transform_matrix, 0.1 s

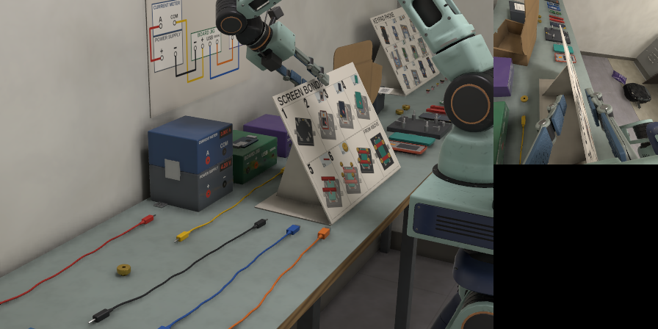R 456 -198 260, -38 -70 -61, -86 3 50, 39. Base. Camera -245 1341 659, 47 -82 -34, -87 -50 0
matrix: 0.331 -0.864 -0.378 0.456 -0.718 0.030 -0.696 -0.198 0.613 0.502 -0.610 0.260; gripper: 0.039
base: 0.000 0.000 0.000

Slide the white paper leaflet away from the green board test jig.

matrix: 0.331 -0.865 -0.378 0.456 -0.718 0.028 -0.695 -0.198 0.612 0.502 -0.612 0.260; gripper: 0.004
